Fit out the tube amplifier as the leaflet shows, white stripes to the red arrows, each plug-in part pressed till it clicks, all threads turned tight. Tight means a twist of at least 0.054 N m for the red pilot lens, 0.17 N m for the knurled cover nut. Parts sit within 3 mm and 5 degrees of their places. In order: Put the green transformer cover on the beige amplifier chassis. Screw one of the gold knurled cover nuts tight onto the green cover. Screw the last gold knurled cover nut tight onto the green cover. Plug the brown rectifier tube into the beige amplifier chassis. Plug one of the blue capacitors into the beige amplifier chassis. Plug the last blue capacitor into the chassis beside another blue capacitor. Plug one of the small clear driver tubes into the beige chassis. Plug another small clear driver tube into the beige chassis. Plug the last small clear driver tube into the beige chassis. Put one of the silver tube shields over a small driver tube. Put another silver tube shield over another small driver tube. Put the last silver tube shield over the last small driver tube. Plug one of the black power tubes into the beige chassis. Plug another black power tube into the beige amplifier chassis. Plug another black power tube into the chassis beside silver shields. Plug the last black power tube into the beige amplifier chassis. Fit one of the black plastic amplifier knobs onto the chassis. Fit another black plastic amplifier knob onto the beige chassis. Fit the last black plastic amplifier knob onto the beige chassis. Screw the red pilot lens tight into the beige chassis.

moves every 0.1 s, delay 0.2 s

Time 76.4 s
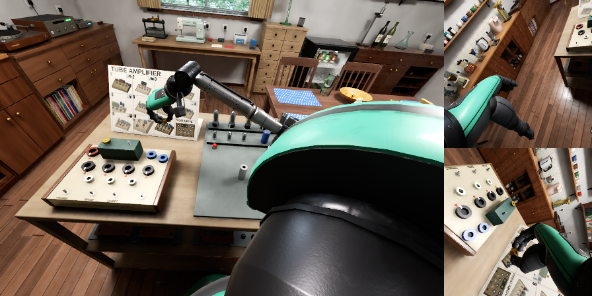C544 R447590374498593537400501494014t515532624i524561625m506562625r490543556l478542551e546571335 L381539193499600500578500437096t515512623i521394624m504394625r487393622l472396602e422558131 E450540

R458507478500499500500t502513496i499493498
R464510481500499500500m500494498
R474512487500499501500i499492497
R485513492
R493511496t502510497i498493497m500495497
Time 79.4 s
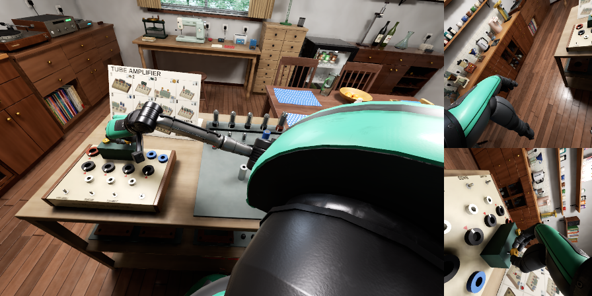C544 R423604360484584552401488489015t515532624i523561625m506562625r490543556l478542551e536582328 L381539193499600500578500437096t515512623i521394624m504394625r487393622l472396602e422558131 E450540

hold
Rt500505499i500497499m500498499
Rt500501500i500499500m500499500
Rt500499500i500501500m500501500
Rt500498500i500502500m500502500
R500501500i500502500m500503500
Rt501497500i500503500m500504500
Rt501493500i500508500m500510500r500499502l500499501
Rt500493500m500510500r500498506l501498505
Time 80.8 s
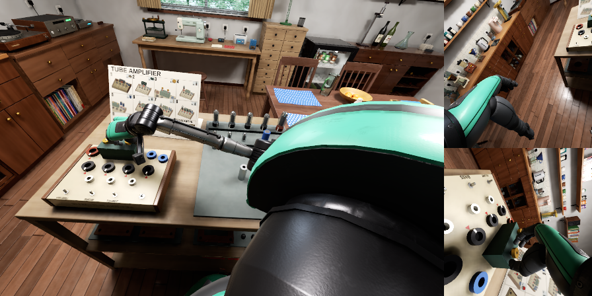C544 R423605360484584552401488489035t515522625i523572625m506573625r490540561l478540555e536582328 L381539193499600500578500437096t515512623i521394624m504394625r487393622l472396602e422558131 E450540

Rr500500502
R500499501497500499500r500501502l500500502
R500499503489500497500
R499499504484500495500
R498499505482500495500l501500501
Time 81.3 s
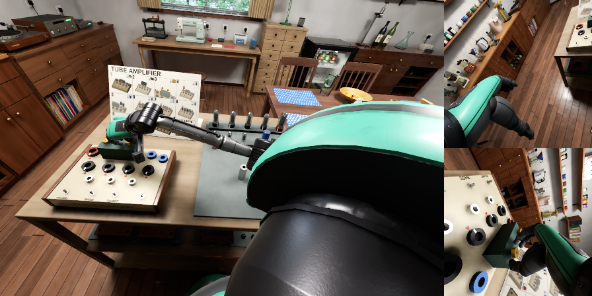C544 R423605361486588546401490490035t515522625i523572625m506572625r490540566l478540558e534581329 L381539193499600500578500437096t515512623i521394624m504394625r487393622l472396602e422558131 E450540

R498499505481500495500
R499499505481500495500
R499499505482500495500l500499501
R499500505482500495500
R499500503485500496500
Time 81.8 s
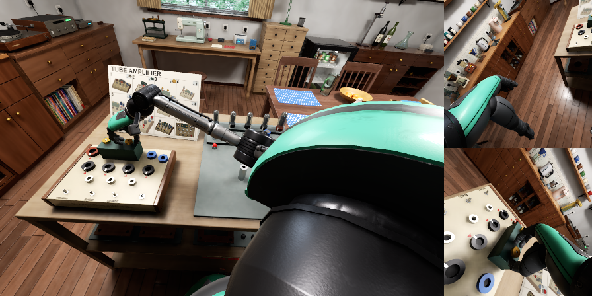C544 R422605362496599513400497492035t515522625i523572625m506572625r490540566l479539559e525576331 L381539193499600500578500437096t515512623i521394624m504394625r487393622l472396602e422558131 E450540

hold
hold
hold
hold
R507499494t500502500i500499500m500498500
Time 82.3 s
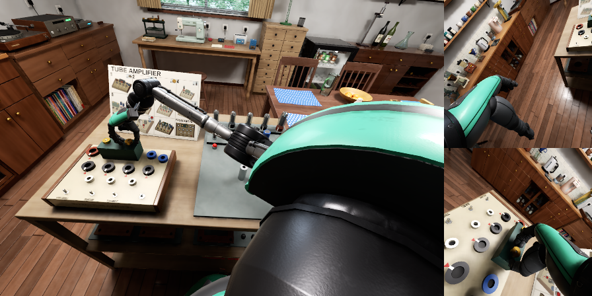C544 R422605362500600500400500492035t515522625i523572625m506572625r490540566l479539560e520574332 L381539193499600500578500437096t515512623i521394624m504394625r487393622l472396602e422558131 E450540

R514499491t500504499m500499500l500500499
R511499504t501508498i500497499m500497499r500500498l500501498
R502500518499500499500t500501500i500501500m501498499r499500500l500501500
R493500522t500504500i500498500m500493499r500500499l501500500
R487500518t500507499i499492499m500494499r500500497l501500498
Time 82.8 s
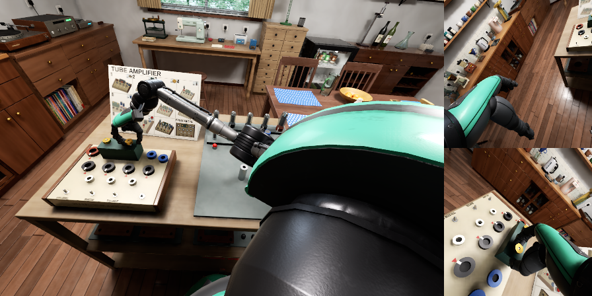C544 R425605363500600500400500492031t516528623i524574625m506574625r490540565l478539559e523574332 L381539193499600500578500437096t515512623i521394624m504394625r487393622l472396602e422558132 E450540

R484500504t501512497i499490498m500494498
R485500489t500495501i500499501m500499501r500500502l500500501
R492499478i500503501m500501501r500500502l500500502
R499499473t501490502r500500502
R507500474t507496501i500501500m500501500r500500501l500500501
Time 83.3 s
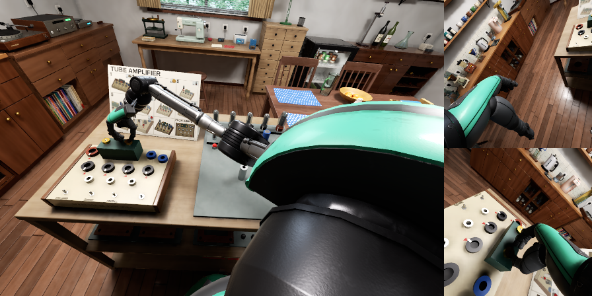C544 R419605363500600500400500492028t509526624i524568625m506568625r490540565l479539559e516573331 L381539193499600500578500437096t515512623i521394624m504394625r487393622l472396602e422558131 E450540

R513500481t509503500
R516500498t503503500
R515500511t500503500
R509500521
R502500527
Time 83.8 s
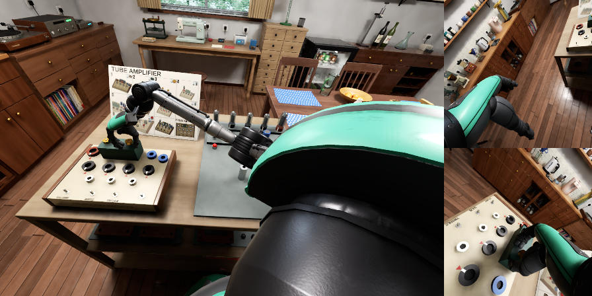C544 R425605358500600500400500492032t516523625i524569625m507571626r490540566l479539560e524576331 L381539193499600500578500437096t515512623i521394624m504394625r487393622l472396602e422558132 E450540

R494501525m499493499
R488501518m500494499
R485500504i499495499m500499500
R485499489
R491499478
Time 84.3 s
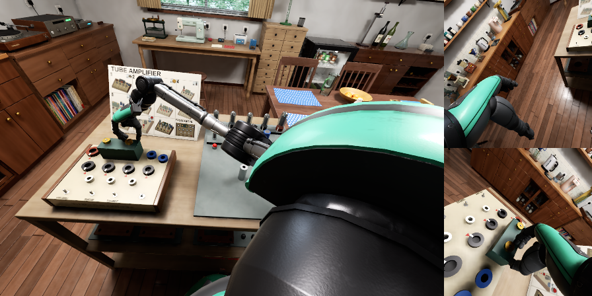C544 R421605367500600499400500492030t515524625i524569625m506568625r490540566l479539560e516572332 L381539193499600500578500437096t515512623i521394624m504394625r487393622l472396602e422558131 E450540

R499499474i500501500
R507500476
R513500483t506507499
R517500498t502503499
R515500511t500501500
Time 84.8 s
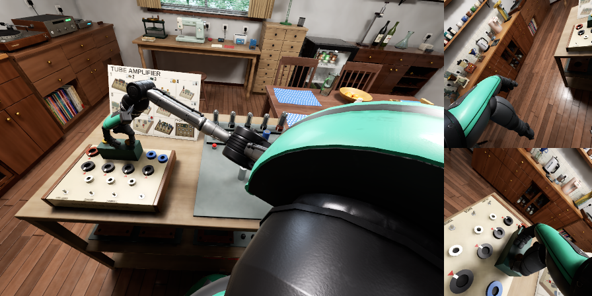C544 R422605356500600500400500492031t515524625i524570625m506569625r490540566l479539560e522576331 L381539193499600500578500437096t515512623i521394624m504394625r487393622l472396602e422558131 E450540

R509500521t499499500
R502500527
R494501525m499493498
R488501518i499496500m499494498
R485500504i499494500m500499500
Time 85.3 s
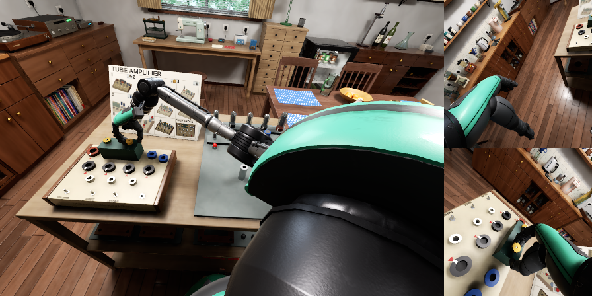C544 R424605365500600500400500492033t515524624i524574626m506570625r490540566l479539560e521574332 L381540193499600500578500437096t515512623i521394624m504394625r487393622l472396602e423558132 E450540

R484499489i500498500
R491499478
R499499474i500501500
R508500476t505504500
R513500483t506507500
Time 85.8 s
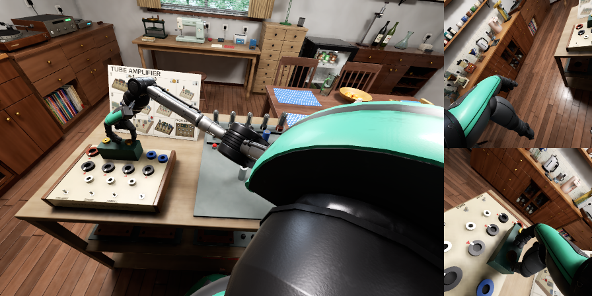C544 R419605360500600500400500492036t510518625i524569626m506569625r490540566l479539560e517574331 L381539193499600500578500437096t515512623i521394624m504394625r487393622l472396602e422558131 E450540

R516500498
R515500511t500501500
R509500521
R502500527t499499500
R494501525m499493498
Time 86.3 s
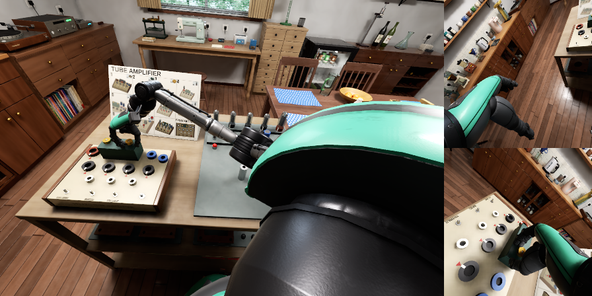C544 R425605360500600500400500492032t515525625i524569626m507575627r490540566l479539560e524576332 L381539193499600500578500437096t515512623i521394624m504394625r487393622l472396602e422558132 E450540

R488501517i499496499m499494498
R485500503i499495499m500499500
R485499489
R491499479
R499500474i500501500m500501500
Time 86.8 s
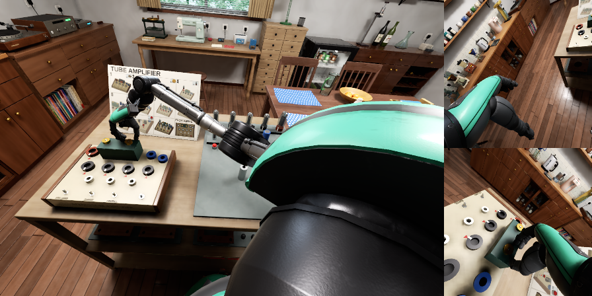C544 R419605365500600500400500492030t515524625i524569625m506569625r490540566l479539560e516573331 L381539193499600500578500437096t515512623i521394624m504394625r487393622l472396602e422558131 E450540

R507500476t505504500i500501500
R513500483t506507499
R517499498
R516500511t500501500
R509500521t499499500
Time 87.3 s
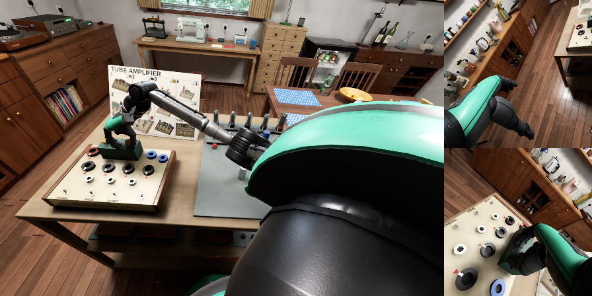C544 R424605357500600500400500492030t516525624i524570625m506569625r490540566l479539560e523577331 L381539193499600500578500437096t515512623i521394624m504394625r487393622l472396602e422558132 E450540

R502501527
R494501525m499493498
R488501518i499495499m499493498
R484500503i499494499m500498500
R484499489i500498500m500500501
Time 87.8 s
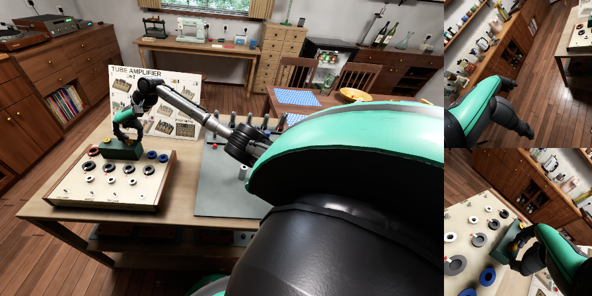C544 R422605367500600499400500492030t515524624i524569625m506568625r490540566l479539560e518573332 L381539193499600500578500437096t515512623i521394624m504394625r487393622l472396602e422558131 E450540

R491499479i500500501
R499500476i500501500m500501500
R507500488t505503500
R511500503t507507500
R508499507t505506500
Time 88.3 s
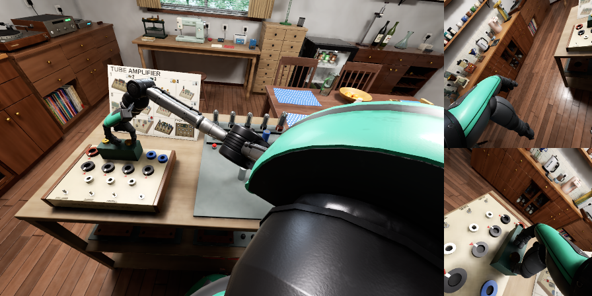C544 R420605360500600500400500492034t513520624i524569625m506569625r490540566l479539560e518575331 L381539193499600500578500437096t515512623i521394624m504394625r487393622l472396602e422558131 E450540

Rt501502500
Rt499500500
hold
R502500499t499499500
R508500494
R513500492
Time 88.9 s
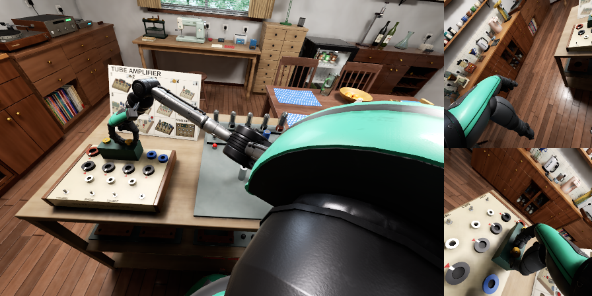C544 R422605362500600500400500492029t515525624i523569625m506569625r490540566l479539560e520575331 L381539193499600500578500437096t515512623i521394624m504394625r487393622l472396602e422558131 E450540

R510500505
R503500519
R494500523m500492498
R487501518i499495500m500493498
R484501504i499494500m500498500
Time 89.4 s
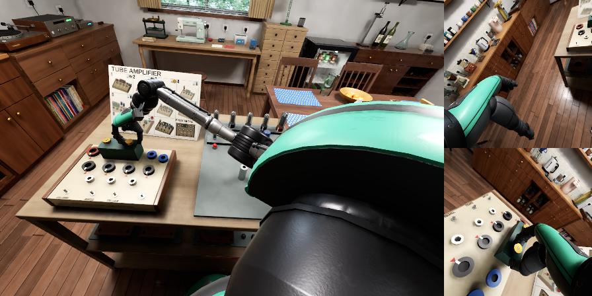C544 R425605364500600500400500492034t515524624i525574626m506571626r490540566l479539560e520574332 L381539193499600500578500437096t515512623i521394624m504394625r487393622l472396602e422558132 E450540

R485500490i500499500m500501500
R492499479m500502501
R500499474
R507499475
R513499483t506507500
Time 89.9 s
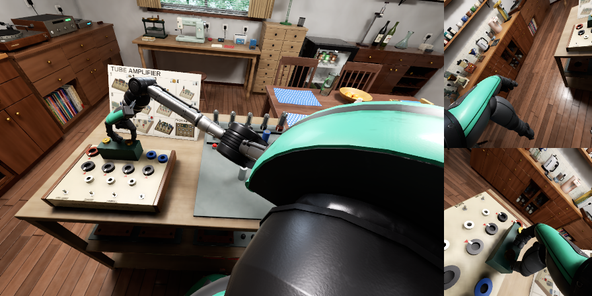C544 R419605362500600500400500492035t510519624i524569625m506569625r490540566l479539560e517575330 L381539193499600500578500437096t515512623i521394624m504394625r487393622l472396602e422558131 E450540

R516500498t502503500
R515501511t500501500
R509500521
R502501527
R494501525m499493498
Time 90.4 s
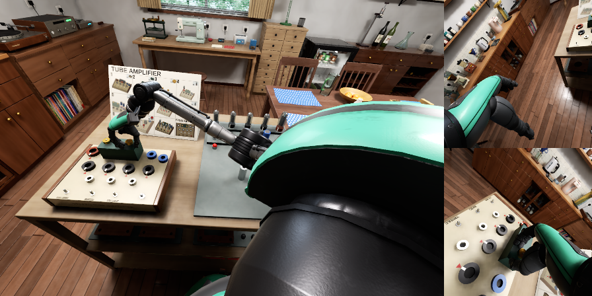C544 R425605359500600500400500492032t515525625i524569625m507574627r490540566l479539560e523576331 L381539193499600500578500437096t515512623i521394624m504394625r487393622l472396602e422558131 E450540

R488501517m499494498
R485500503i499495499m500499499
R485499490i500499500
R491499479m500501501
R499499474e511507498
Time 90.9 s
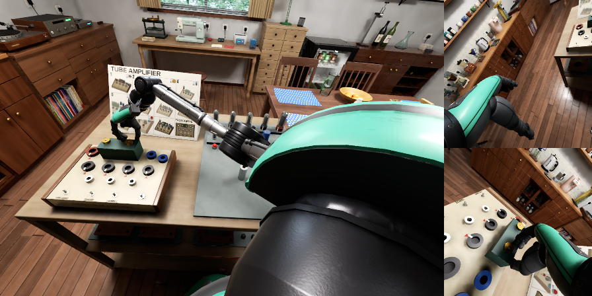C544 R420605366500600499400500492029t515525624i524569625m506568625r490540566l479539560e515573331 L381539193499600500578500437096t515512623i521394624m504394625r487393622l472396602e422558131 E450540

R507500475t505503500
R513500482t507507500
R517500498t503503500
R515500511t500501500
R509500521
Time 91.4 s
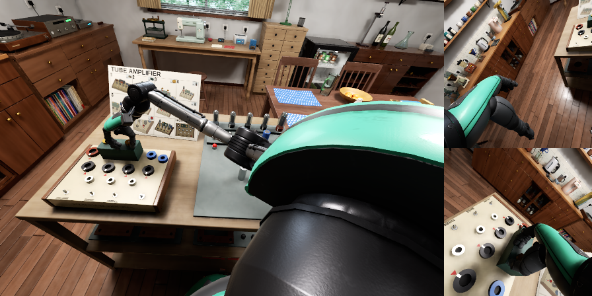C544 R423606356500600500400500492030t516524625i524569625m506569626r490540566l479539560e523577331 L381540193499600500578500437096t515512623i521394624m504394625r487393622l472396602e422558132 E450540

R502500527m500498499
R494501526m499493498
R488501518t500499500m499494498
R485500503i498495499m500499500
R484499489i499499500
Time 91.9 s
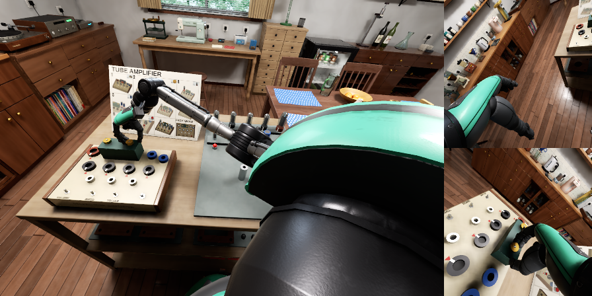C544 R423606366500600500400500492030t515525625i524571626m506569625r490540566l479539560e518573332 L381540193499600500578500437096t515512623i521394624m504394625r487393622l472396602e422558132 E450540

R491499479
R499500474
R508500476t505504500
R513499483t506508499
R516499498t502504499
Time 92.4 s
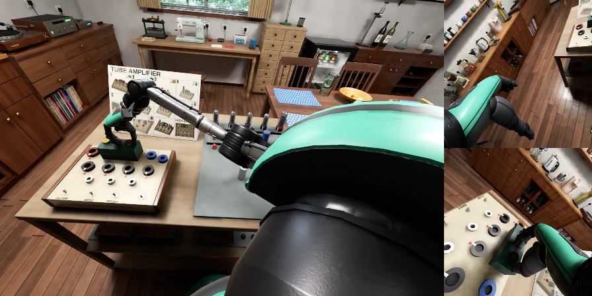C544 R419606358500600500400500492035t512519625i523569626m506569625r490540566l479539560e519576330 L381539193499600500578500437096t515512623i521394624m504394625r487393622l472396602e422558131 E450540

R515500511t500501500
R509501521t499499500
R502501527
R494501525
R488501517m499494498
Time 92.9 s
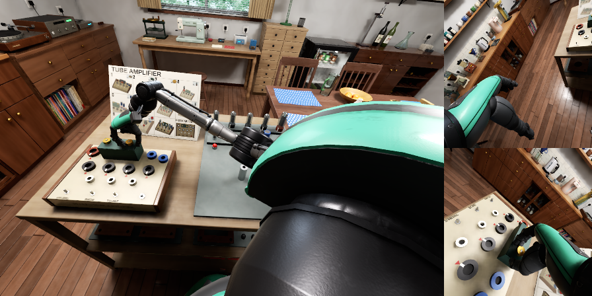C544 R425605362500600500400500492033t515525624i524570626m507575627r490540566l479539560e522575332 L381540193499600500578500437096t515512623i521394624m504394625r487393622l472396602e422558132 E450540

R485500503i500495499m500499499
R485499489i500499499
R491499479m500501501
R499500474i500501500
R508500476
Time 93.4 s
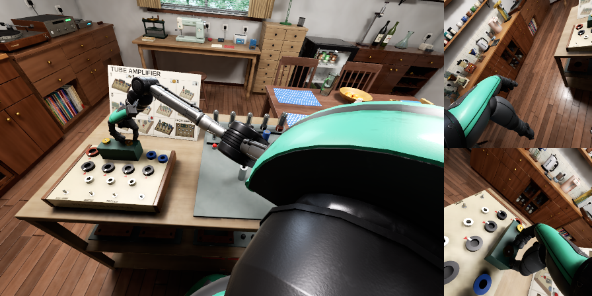C544 R419606364500600500400500492031t513523624i524569625m506569625r490540566l479539560e516573331 L381540193499600500578500437096t515512623i521394624m504394625r487393622l472396602e422558131 E450540

R513500483t507507500
R516499498t503504500
R515500510t500501500
R509500521
R502501527t499499500
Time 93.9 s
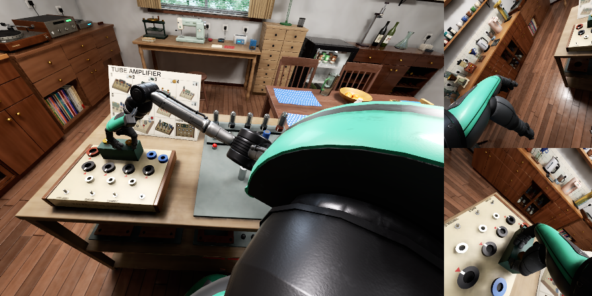C544 R424606357500600500400500492029t516525624i524570625m506569626r490540566l479539560e524577331 L381540193499600500578500437096t515512623i521394624m504394625r487393622l472396602e422558132 E450540

R494501525m499494498
R488501517i499496500m499494498
R485500503i499495499m500499499
R485499489i500499500
R491499479
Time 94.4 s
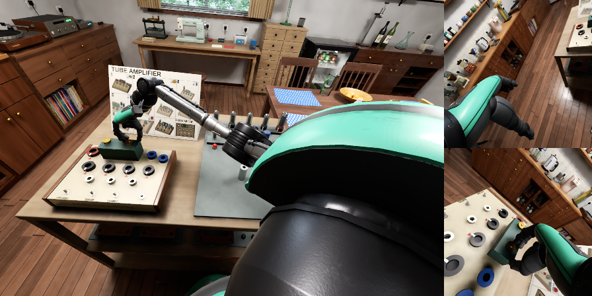C544 R422606367500600499400500492030t515524624i524570626m506568625r490540566l479539560e516573331 L381540193499600500578500437096t515512623i521394624m504394625r487393622l472396602e422558131 E450540

R499500476
R506500488t505504500m500501501
R510500503t506507500
R508499508t504506499
Rt501502500
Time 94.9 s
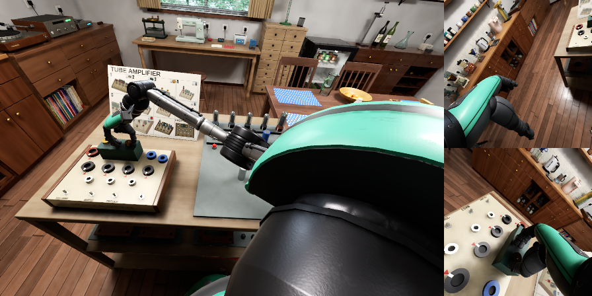C544 R420606360500600500400500492033t514522625i524569625m506569625r490540566l479539560e519575331 L381539193499600500578500437096t515512623i521394624m504394625r487393622l472396602e422558131 E450540

Rt499500500
hold
R502500499t499499500
R508500494
R513500492
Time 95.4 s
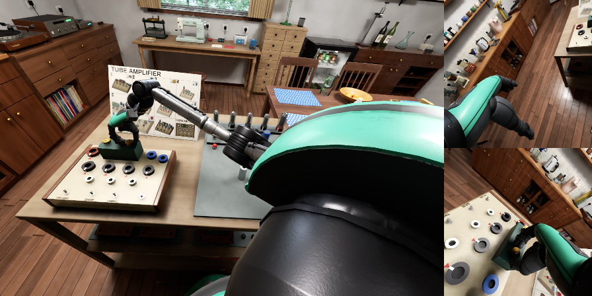C544 R422606362500600500400500492030t515525624i524569625m506570626r490540566l479539560e520575331 L381540193499600500578500437096t515512623i521394624m504394625r487393622l472396602e422558131 E450540

R510499505
R503500519m500495499
R494501522m500492498
R487501517i499495499m500493498
R484500504i499494499m500499499
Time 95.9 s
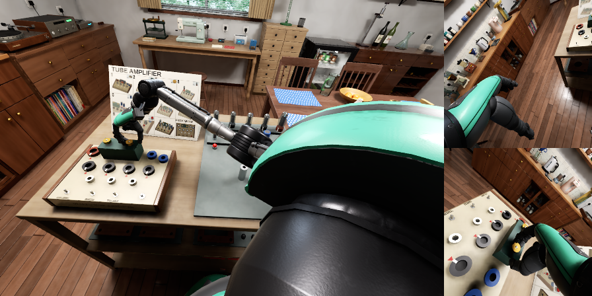C544 R424606366500600500400500492032t515524624i525574626m506570626r490540566l479539560e520574332 L381540193499600500578500437096t515512623i521394624m504394625r487393622l472396602e422558132 E450540

R485499490i500498500m500501500
R491499479i499500500
R499500474i500501500
R508500476t505504500e518508500
R514500483t507508499
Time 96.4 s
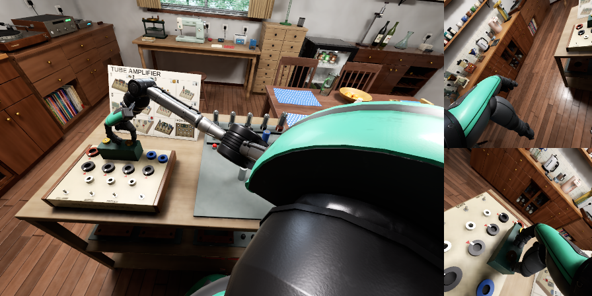C544 R419606360500600500400500492036t510518625i523569625m506569625r490540566l479539560e517575330 L381540193499600500578500437096t515512623i521394624m504394625r487393622l472396602e422558131 E450540

R516499498t503504499
R515499511t500501500
R509500521t499499500
R502501527
R494501525m499493499
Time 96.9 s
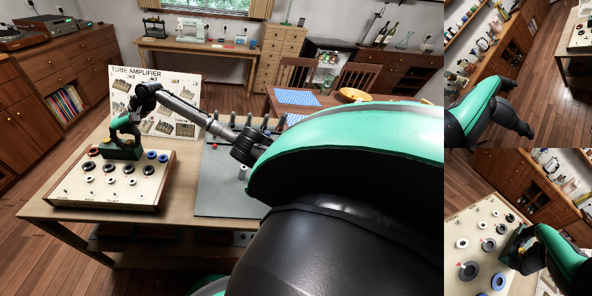C544 R425605360500600500400500492032t516525624i524569625m507575626r490540566l479539560e524576332 L381539193499600500578500437096t515512623i521394624m504394625r487393622l472396602e422558132 E450540

R488501518m499494499
R485501503i499495499m500499499
R485500489m500501500
R491499479i500499500
R499499474i500500501
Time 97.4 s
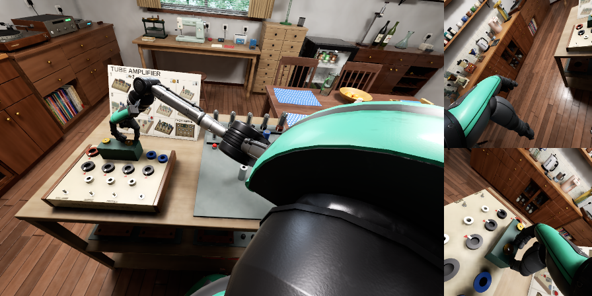C544 R419606365500600500400500492029t515525624i524569625m506569625r490540566l479539560e516573331 L381539193499600500578500437096t515512623i521394624m504394625r487393622l472396602e422558131 E450540

R507499475
R513499482t506507500
R517500498
R515500511t500501500
R509500521
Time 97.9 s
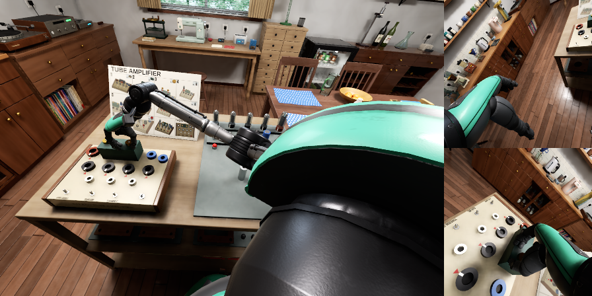C544 R424606357500600500400500492029t516525624i524569626m506569625r490540566l479539560e523577331 L381540193499600500578500437096t515512623i521394624m504394625r487393622l472396602e422558132 E450540

R502501527
R494501527m498493498
R488500519i499496499m499493498
R485500503i499495498m500498499
R484500489i500499499m500500501
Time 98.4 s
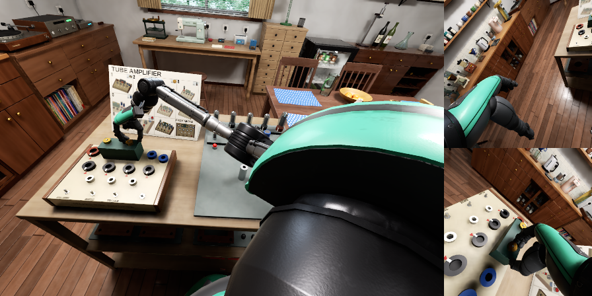C544 R423606367500600499400500492029t515525624i524570626m506569625r490540566l479539560e518573332 L381539193499600500578500437096t515512623i521394624m504394625r487393622l472396602e422558131 E450540

R491499479i500501500
R499499476
R506499488t504504500
R510499502t507507500
R508499508t504506500
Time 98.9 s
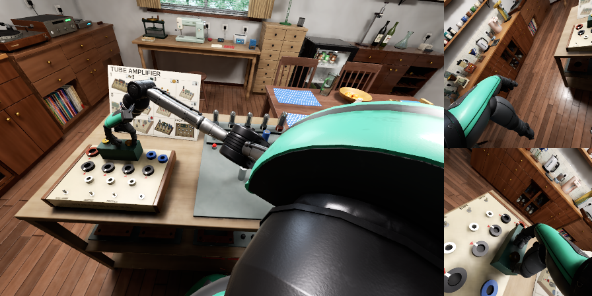C544 R420606360500600500400500492033t513521625i524569625m506569626r490540566l479539560e518575331 L381539193499600500578500437096t515512623i521394624m504394625r487393622l472396602e422558131 E450540

Rt501502500
Rt499500500
hold
Rt499503500i500497500m500496500
Rt500505500i500495500m500494500
R500500500500501500500t500505500i500495500m500494500
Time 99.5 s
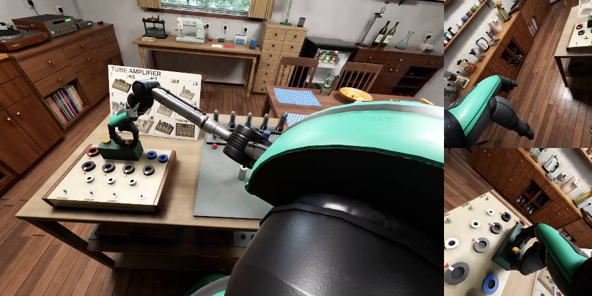C544 R422606362500600500400500492029t515525625i524569625m506569626r490540566l479539560e520575331 L381539193499600500578500437096t515512623i521394624m504394625r487393622l472396602e422558131 E450540

Rt500501500i500495500m500494500
Ri500495500m500494500
Rt500500499i500495500m500499499
R500500500500502500500i500495500
R501500500500507500500t500503500i500499500m500497499
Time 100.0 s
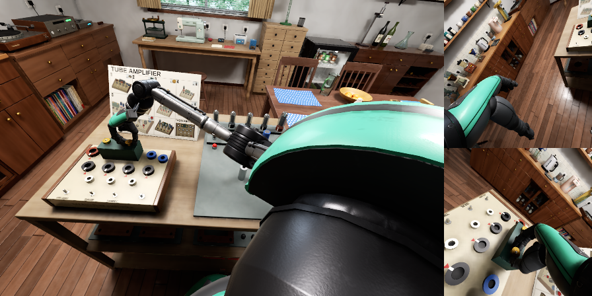C544 R422606362500600500400500493020t515527625i524561626m506562626r490540566l479539560e520575331 L381539193499600500578500437096t515512623i521394624m504394625r487393622l472396602e422558131 E450540

R501499500500512500500t501514497i499495498m500491497r500500498l500500499
R501500500500515500500t502522493i498492496m500487495r500500497l501500497
R501500500500516500500t502521493i498491496
R500499500500515500500r500500497l501501497
R500499500500515500500t504519494m499486494r500500497l501500497
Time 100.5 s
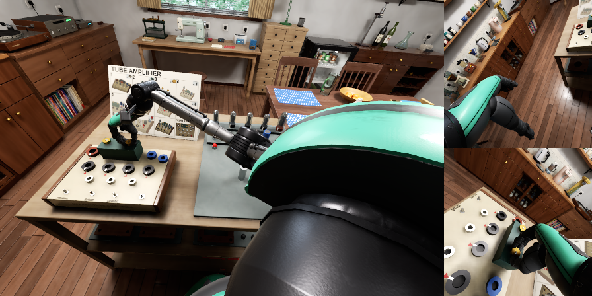C544 R422606362500600500401500512016t514530624i524559625m507562626r490540564l479539558e522577330 L381539193499600500578500437096t515512623i521394624m504394625r487393622l472396602e422558131 E450540

R501499500500515500500t505521493i498491497
R501499500500516500500t507524492i498490497m498485493r500500497l500500498
R500499500500516500500t507526490i497489496m498483492l500500498
R500499500500515500500t508527490i497488496r500501497l500500498
R500499500500515500500i497488495l500501498
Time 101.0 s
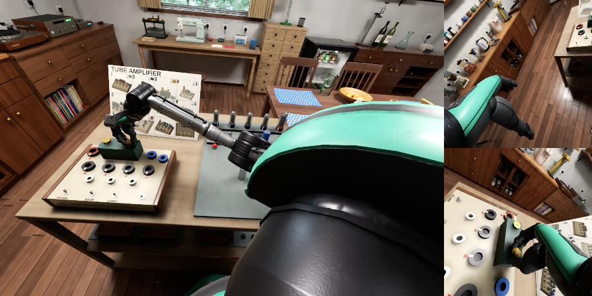C544 R422606362500600500409500540015t512530624i525559625m506561626r490540560l479540554e523579329 L381539193499600500578500437096t515512623i521394624m504394625r487393622l472396602e422558131 E450540

R500499500500515500500
R500499500500511500500t509527490r499501499
R501499500500508500500
R501499500500506500500t511527489r500501499l500501499e499498501
R500499500500505500500
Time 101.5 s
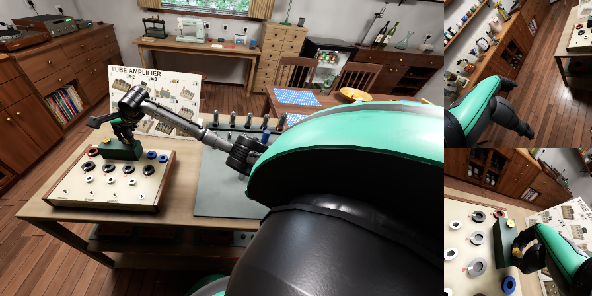C544 R422606362499600500422500562014t511531624i525558625m505561626r490541557l479541552e521581327 L381539193499600500578500437096t515512623i521394624m504394625r487393622l472396602e422558131 E450540

R500499500500505500500
R500499500500506500500i496488495r499501499
R500499500500506499500
R500499500500506499500t512527490i496487495
R501499500500506500500
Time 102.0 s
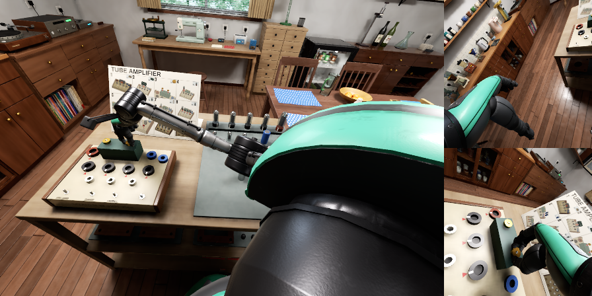C544 R422606362499600500427500569014t511531624i524559625m505561626r490542556l478542551e520580327 L381540193499600500578500437096t515512623i521394624m504394625r487393622l472396602e422558131 E450540

R501499500500505500500
R501500500500505500500
R501500500500506500500t513527489r500501500
R501500500500506500500
R501500500500506500500
